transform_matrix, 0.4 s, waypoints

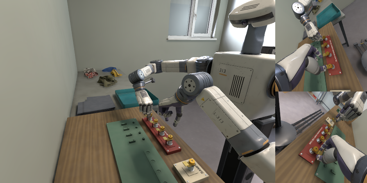R 453 -202 59, 1 0 -100, -11 99 0, 6, tips 15 31 125, 15 62 126, 7 43 74, -10 40 66, -21 39 59. L 429 -2 132, 0 0 -100, -23 97 0, 18, tips 15 -23 124, 16 -70 126, 6 -43 74, -10 -40 66, -22 -39 60. Base. Camera 740 439 457, -32 -88 -35, -94 34 0
right matrix: -0.994 -0.109 0.008 0.453 -0.109 0.994 -0.001 -0.202 -0.008 -0.002 -1.000 0.059; gripper: 0.006; thumb: 0.015 0.031 0.125; index: 0.015 0.062 0.126; middle: 0.007 0.043 0.074; ring: -0.010 0.040 0.066; little: -0.021 0.039 0.059
left matrix: -0.974 -0.226 0.001 0.429 -0.226 0.974 0.001 -0.002 -0.002 0.000 -1.000 0.132; gripper: 0.018; thumb: 0.015 -0.023 0.124; index: 0.016 -0.070 0.126; middle: 0.006 -0.043 0.074; ring: -0.010 -0.040 0.066; little: -0.022 -0.039 0.060
base: 0.000 0.000 0.000

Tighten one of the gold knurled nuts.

right matrix: -0.995 -0.096 0.026 0.452 -0.097 0.994 -0.042 -0.201 -0.022 -0.045 -0.999 0.059; gripper: 0.000; thumb: 0.016 0.038 0.123; index: 0.016 0.054 0.124; middle: 0.007 0.043 0.071; ring: -0.010 0.041 0.063; little: -0.021 0.039 0.057
left thumb: 0.016 -0.023 0.125; index: 0.016 -0.069 0.126; middle: 0.007 -0.044 0.074; little: -0.021 -0.039 0.060
